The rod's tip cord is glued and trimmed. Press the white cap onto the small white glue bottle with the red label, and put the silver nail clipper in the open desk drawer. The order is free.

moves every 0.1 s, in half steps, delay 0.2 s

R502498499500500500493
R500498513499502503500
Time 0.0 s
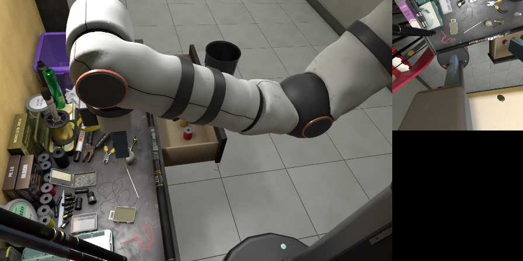C550 R481600318500600500478500597096e546565318

R494496537499506507481
R488492560501512511500
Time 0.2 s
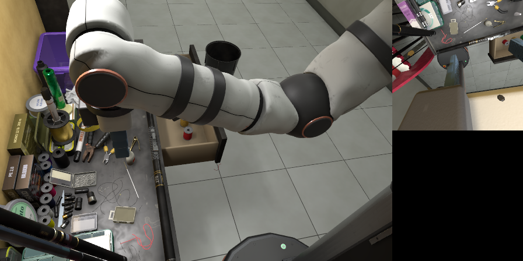C550 R481600319499600500478500598094e546566319

R485490580500514513487
R484490590499516516500
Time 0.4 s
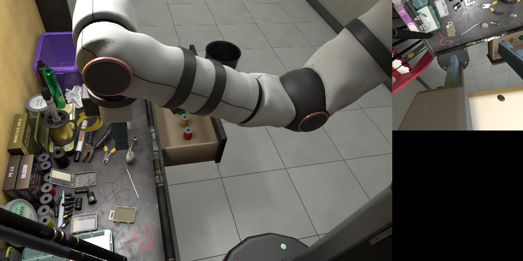C550 R480599326496600500483499598077e546567325

R483490592500516518487
R482488591500516518500
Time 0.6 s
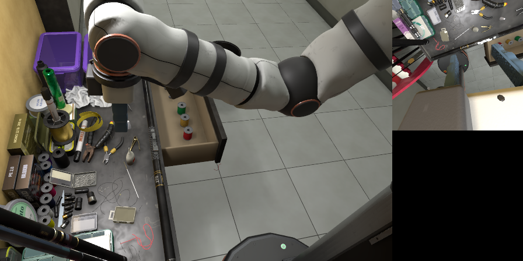C550 R477598339488599500490499599060e547567335

R482488591500518518487
R483488592500518518500
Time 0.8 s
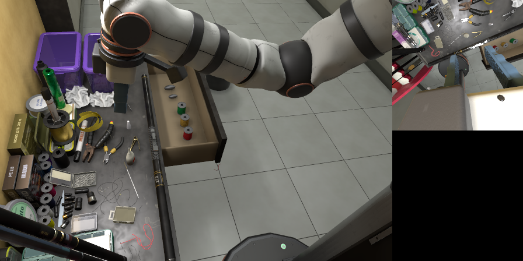C550 R475597346483599501495498600052e549566345

R484488594499516516489
R484488590499516516500
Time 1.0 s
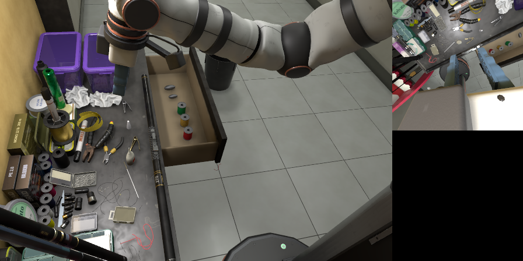C550 R473596357477597502502499600040e551563355

R485490580501514515496
R488490563502512512500
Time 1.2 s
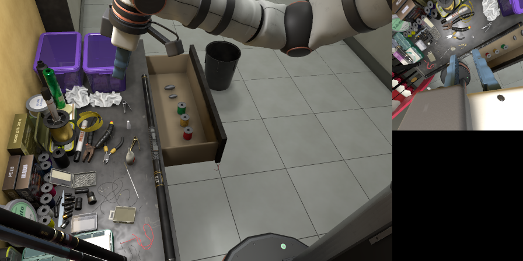C550 R471595367472596503508500600030e553559364

R493492542500508509500
R496496522501504506500
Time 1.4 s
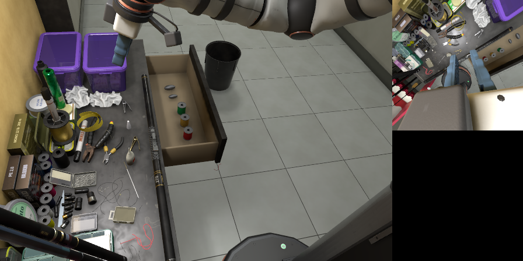C550 R470594375467594504512500599026e555555369

hold
hold
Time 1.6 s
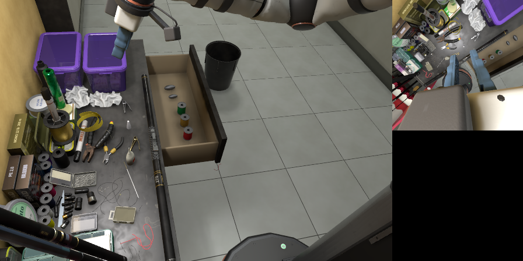C550 R469594377465594505514500599026e556554371

hold
hold
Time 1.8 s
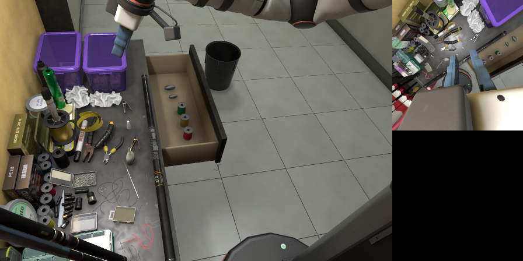C550 R469594378465593505514500599026e556554371

hold
R504498498
R503498496
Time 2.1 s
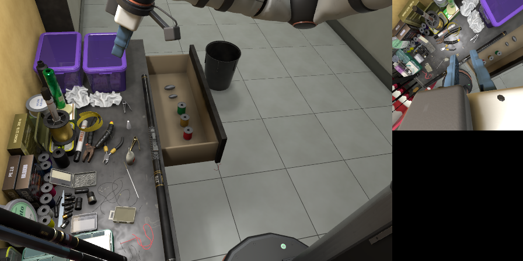C550 R469594378465593505514500599026e556554371

hold
hold
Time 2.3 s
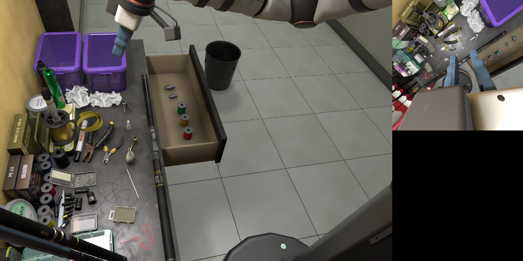C550 R469594377465593505514500599026e556554371

hold
hold
hold
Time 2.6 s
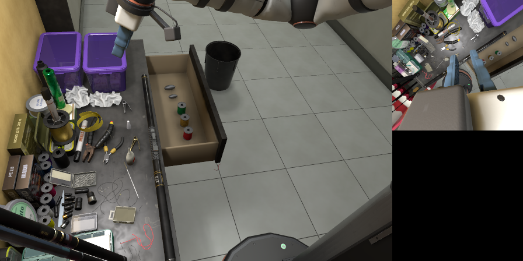C550 R469594377465593505514500599026e556554371

hold
R502502499
R502508499e498510501
R502520499e498522501
R501530497e498532501
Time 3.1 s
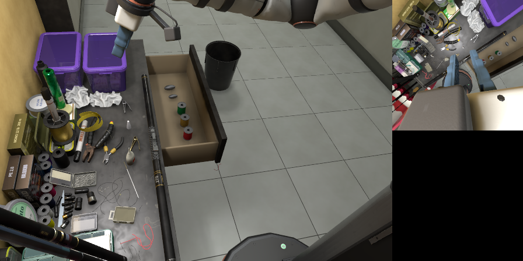C550 R469595377465593505514500599026e556555371

R501540497e499538498
R501548497e500542496
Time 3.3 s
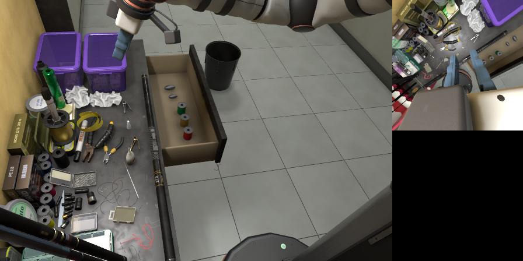C550 R469599377465594505514500599026e556558371

R502546499e501542497
R502540499e500540500
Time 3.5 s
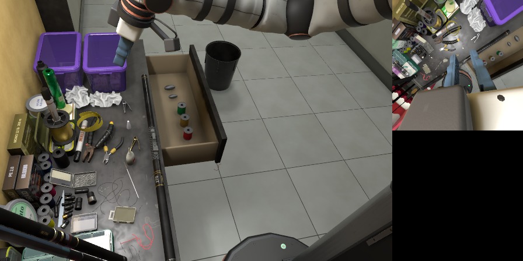C550 R469603377465593505514500599026e556563371

R502536499e498538501
R502538499e498538501
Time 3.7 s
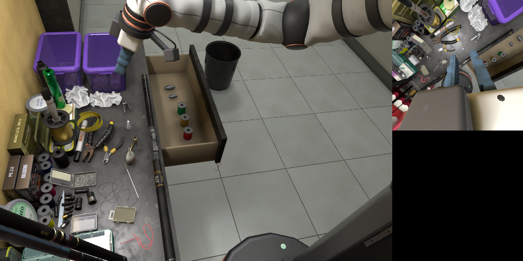C550 R469608377465593505514500599026e556568371

R502540499e500540500
R501538497e498540501
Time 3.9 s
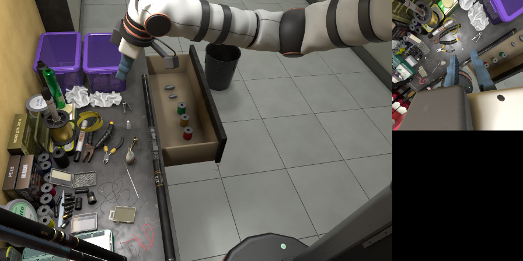C550 R469612377465593505514500599026e556572371

R501538497e498540501
R502538499e500540500
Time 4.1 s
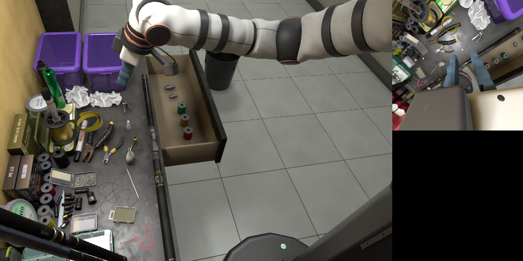C550 R469617377465593505514500599026e556577371

R502540499e500540500
R502540499e500540500
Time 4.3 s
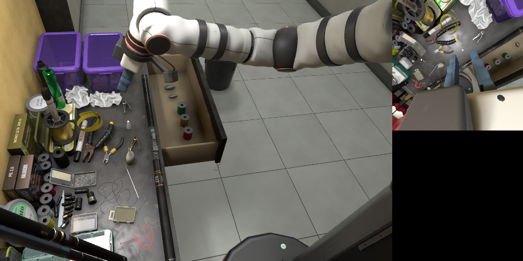C550 R469621377465593505514500599026e556581371

R501538497e500540500
R501536497e498538501
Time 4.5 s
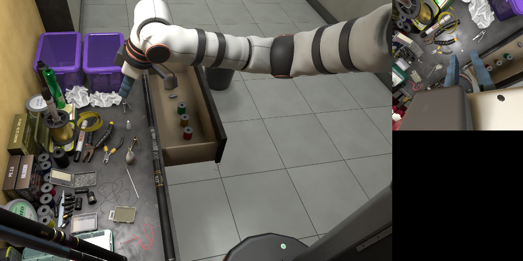C550 R469626377465593505514500599026e556586371

R502538499e498538501
R502538499e498538501
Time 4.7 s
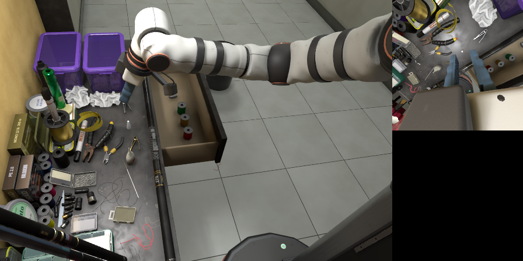C550 R469631377465593505514500599026e556590371

R502536499e498538501
R501536497e498538501
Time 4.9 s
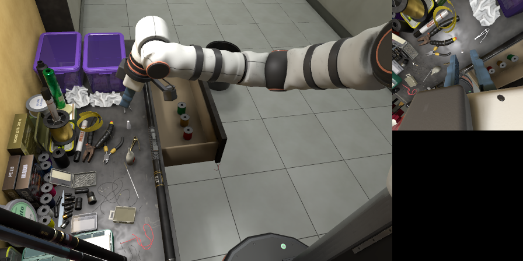C550 R469635377465594505514500599026e556595371

R501532497e499536503
R502524499e498532505
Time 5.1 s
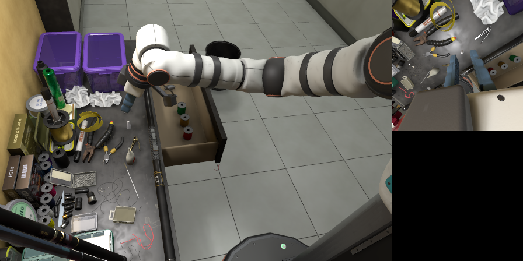C550 R469639377465594505514500599026e556599371

R502512499e498518505
hold
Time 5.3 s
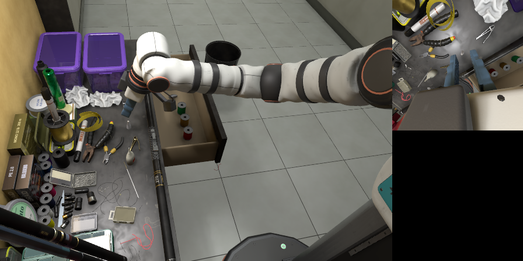C550 R469642377465593505514500599026e556603371

hold
hold
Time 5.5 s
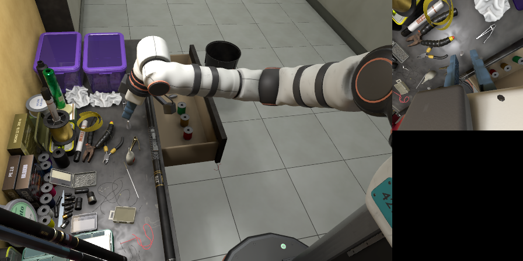C550 R469643377465593505514500599026e556603372

hold
R500524496
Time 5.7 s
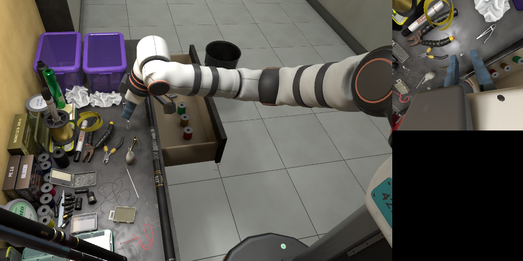C550 R469643377465593505514500599026e556603371

R498546492499502498500
R496548493
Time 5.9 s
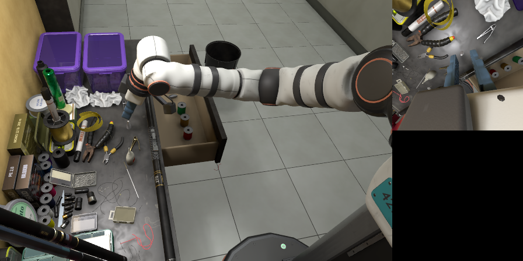C550 R469644377465593505514500599026e556604370

R497540495
R501534497501500502500
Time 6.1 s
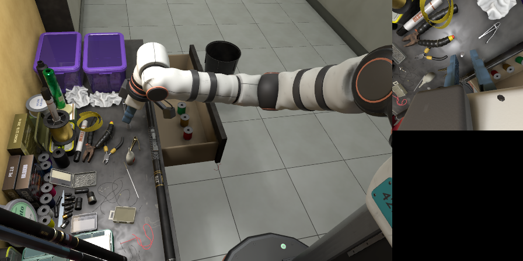C550 R469650376466594505515500599026e555607367

R504526498501500502491
R504514503
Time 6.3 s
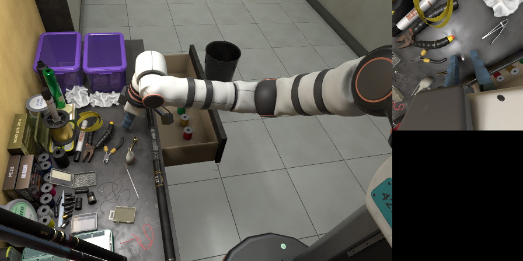C550 R468654376466594505515500599026e555608365

R502504504500500500484
R502502504
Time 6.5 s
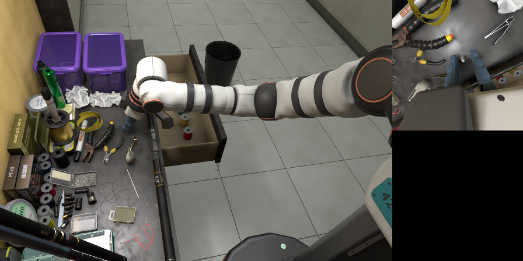C550 R469656377465594505515500599020e555609365

hold
R501502502
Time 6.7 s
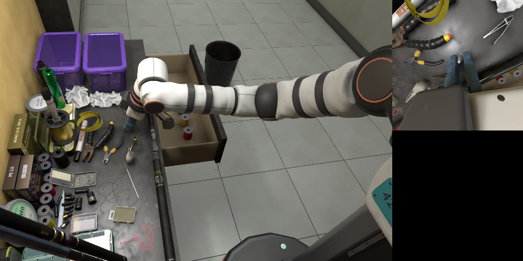C550 R469656377465594505514500599013e555608365

R501502502500500500497
hold
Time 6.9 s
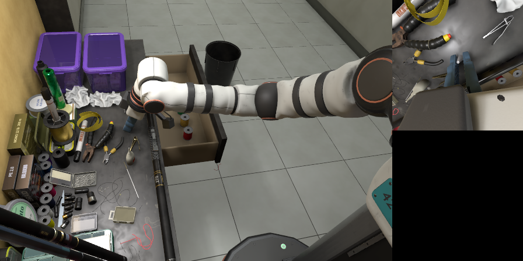C550 R469656377465594505514501599012e555608365

R500502500
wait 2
R500480496500502500500
R502454490498504501500
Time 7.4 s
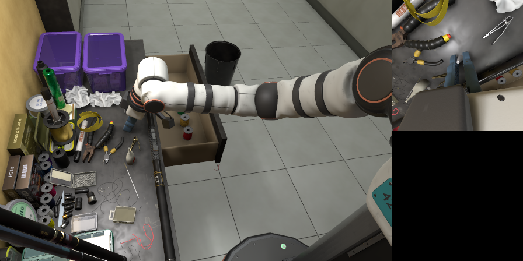C550 R469656377465594505514500599012e555608365

R506434477494504501500
R508426460492506502500
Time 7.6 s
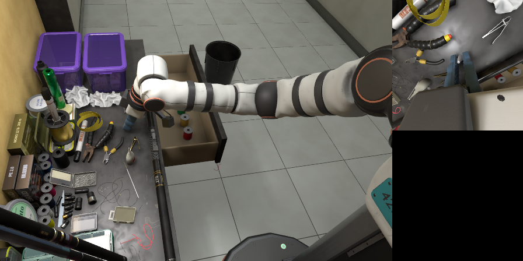C550 R469650376465594504517502599012e556607367

R513438439489508501500
R517456424488508502500
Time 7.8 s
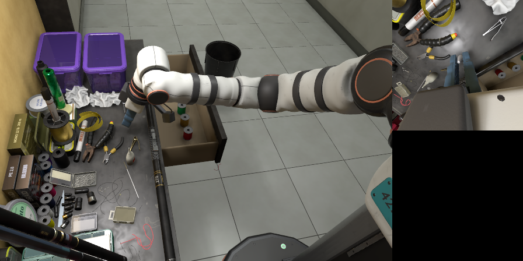C550 R470644372464593503518504598012e556605370

R515476420488508502500
R513490426489508501500
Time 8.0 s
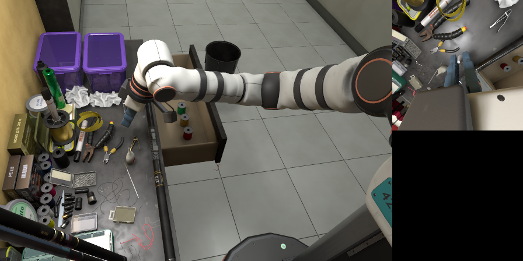C550 R472638362463593500523509597012e557606370

R511496443491504500500
R506498461496502500500
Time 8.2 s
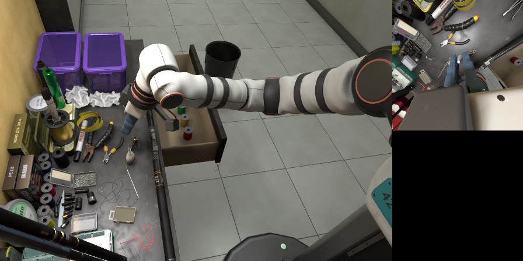C550 R473638356463593498525512596012e557609365

R505498479
R503498492497500499500
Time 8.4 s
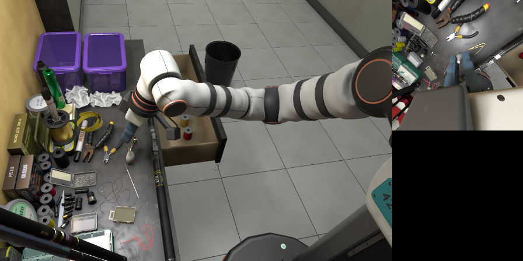C550 R474638352463593497526514596012e557611362

hold
hold
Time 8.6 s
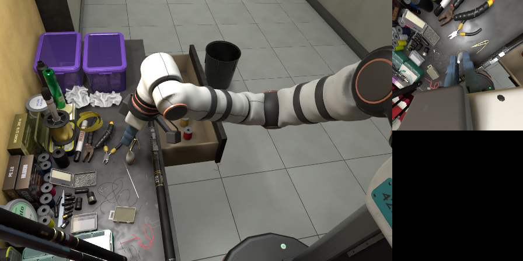C550 R474637351463593496526514595012e557612362

hold
hold
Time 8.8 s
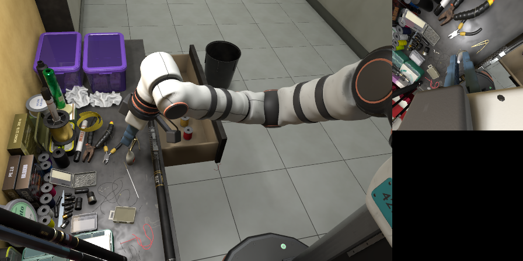C550 R474637351463593496526515595012e557611362

hold
R504508491
R505516484
R504522487
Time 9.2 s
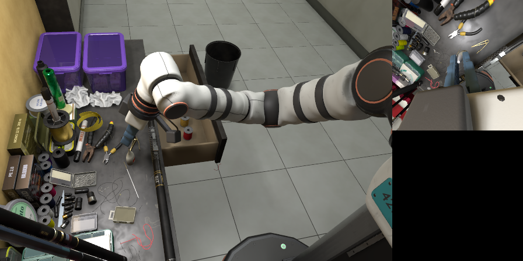C550 R474638351463593496526515595012e557612361

R502526495
R501528497
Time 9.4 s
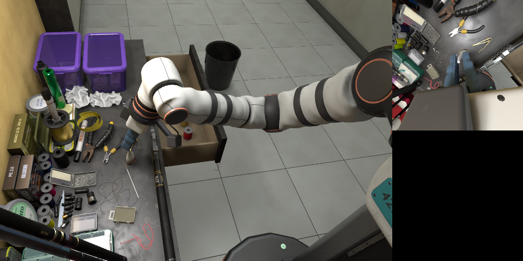C550 R474641349463593496526515595012e558614359

R501526497501500502494
R502520499
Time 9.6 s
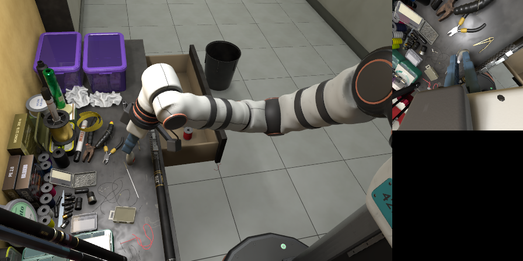C550 R474644349463593496526515595012e559615358

R502514499
R502512499
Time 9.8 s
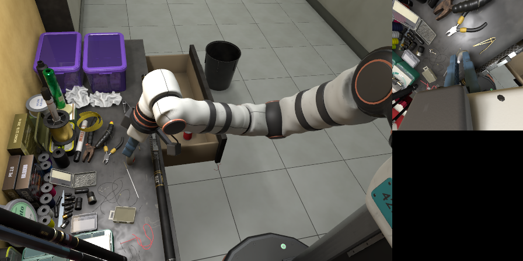C550 R474646349463593496526515595012e560616357

R502512499
R500514500
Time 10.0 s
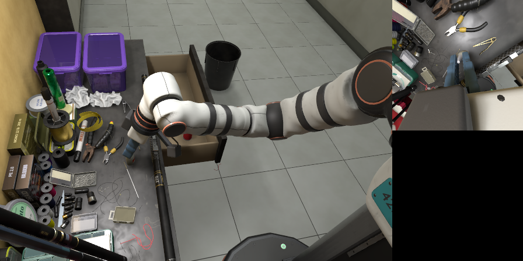C550 R474647349462592496526515595012e560616357

R499516498
hold
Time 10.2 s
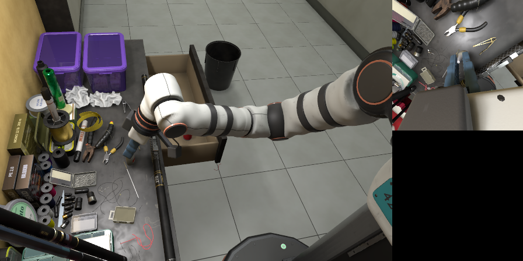C550 R474647349461592496526515596012e560616357

hold
hold
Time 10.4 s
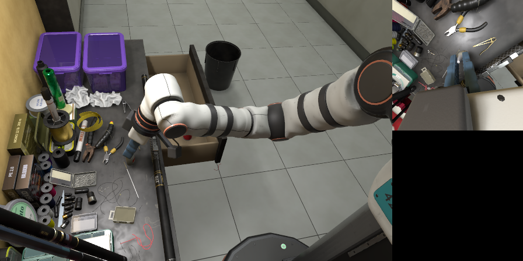C550 R474647349461592497526514596012e560616357

R501508497
R501498497
R501492497
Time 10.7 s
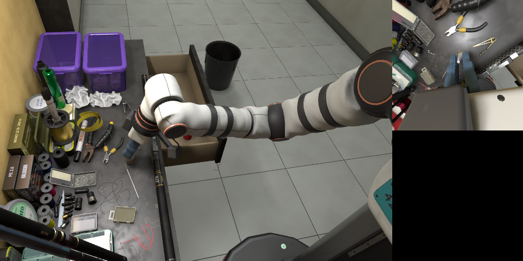C550 R474647349461592497526514596012e560616357

R501488497499500498500
hold
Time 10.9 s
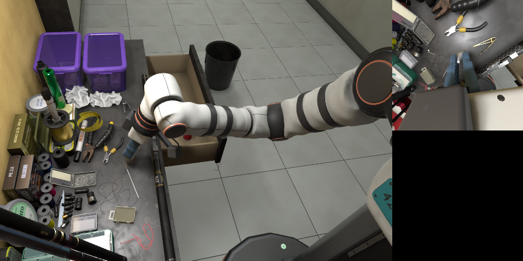C550 R474647349462593496526515595012e560616357

R502494499
hold
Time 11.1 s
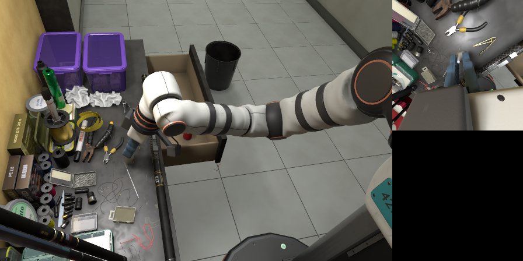C550 R474646349463593496526515595012e559616357

hold
R501506497
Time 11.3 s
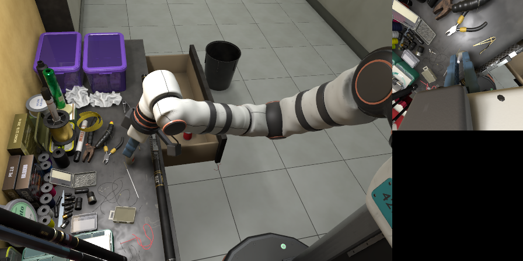C550 R474645349463593496526515595012e559615358

R501510497
hold
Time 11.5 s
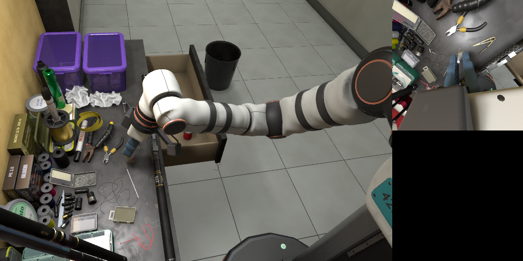C550 R474646349463593496526515595012e559615357

R500502500500500500510
hold
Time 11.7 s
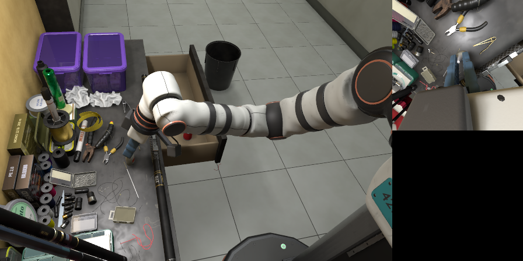C550 R474647349463593496526515595012e560616357

hold
hold
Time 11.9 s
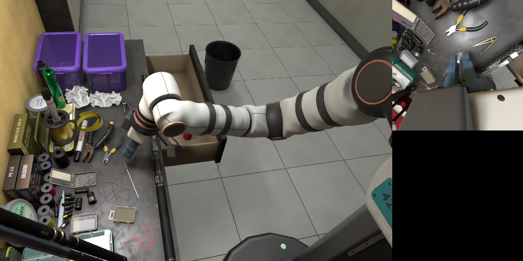C550 R474647349463593496526515595019e560616357

R501500497
hold
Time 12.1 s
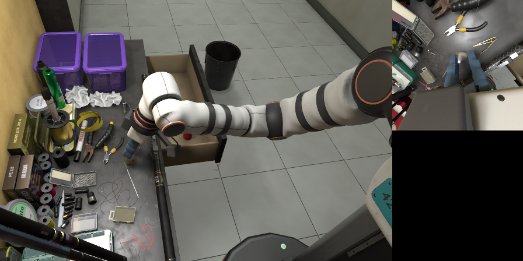C550 R474647349463593496526515595022e560616357

hold
hold
